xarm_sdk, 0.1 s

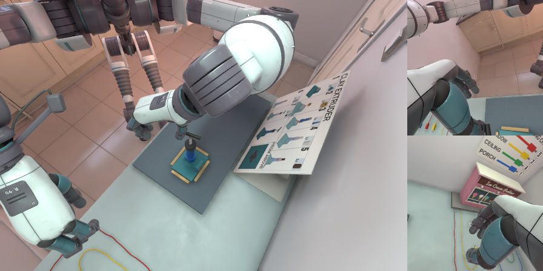R 841 -185 259, 0 0 -100, 99 12 0, 32, tips 21 32 153, 34 84 155, 9 85 155. L 704 19 245, 1 0 -100, 46 89 1, 60, tips 19 -18 153, 34 -98 155, 9 -99 155. Camera 958 1 689, -42 22 -88, 36 93 6
right.set_servo_cartesian([841.2, -184.8, 259.5, 179.9, -0.2, 97.0])
right.set_gripper_position(227)
right.move_thumb(21.0, 32.2, 153.2)
right.move_index(33.9, 84.1, 154.8)
right.move_middle(9.3, 84.6, 154.8)
left.set_servo_cartesian([704.5, 18.6, 245.2, 179.6, 0.2, 152.5])
left.set_gripper_position(427)
left.move_thumb(18.8, -18.2, 153.1)
left.move_index(33.6, -98.3, 154.6)
left.move_middle(8.6, -98.5, 154.7)

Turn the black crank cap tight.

right.set_servo_cartesian([840.9, -184.3, 259.8, 179.8, -0.1, 97.1])
right.set_gripper_position(228)
right.move_thumb(21.1, 32.1, 153.2)
right.move_index(33.8, 83.9, 154.8)
right.move_middle(9.2, 83.9, 154.8)
left.set_servo_cartesian([692.1, 30.1, 245.2, 179.9, 0.6, 154.0])
left.set_gripper_position(410)
left.move_thumb(21.8, -21.2, 153.1)
left.move_index(33.4, -98.9, 154.5)
left.move_middle(8.6, -98.6, 154.7)
